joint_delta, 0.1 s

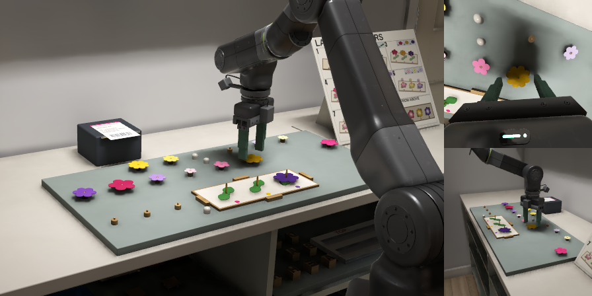R joints 46 53 60 0 68 -29, 451 -494 51, -1 0 -100, -28 -96 0, 68. Torso joints 377. Base. Camera 119 992 597, 25 -91 -34, -96 -28 5

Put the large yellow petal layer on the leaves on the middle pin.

R499508504500487501500 B500500500
